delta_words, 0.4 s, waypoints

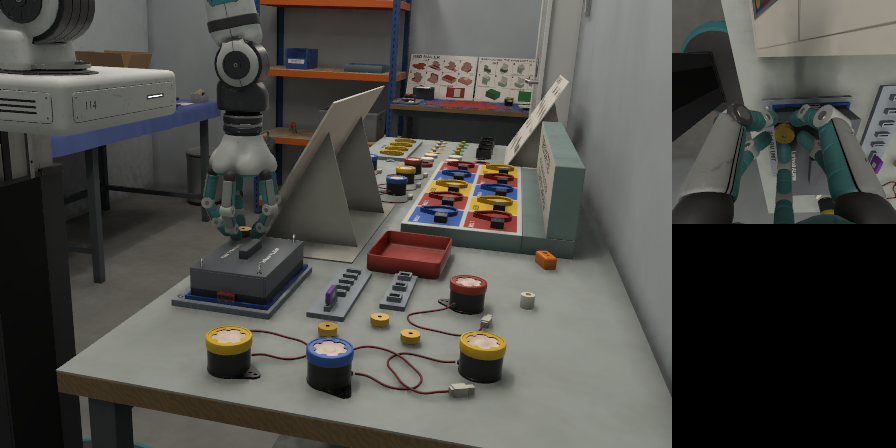R -136 298 1004, 0 100 -1, 32 -1 -95, 33, tips 0 -25 146, 23 -8 146, 15 20 147, -14 20 146, -23 -7 147. Base. Camera 1168, 1 28 96, 100 -4 0

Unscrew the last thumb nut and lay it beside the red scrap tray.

R near 1 ccw 12 close 14t500507500i494502500m495495500r505493500l506502500
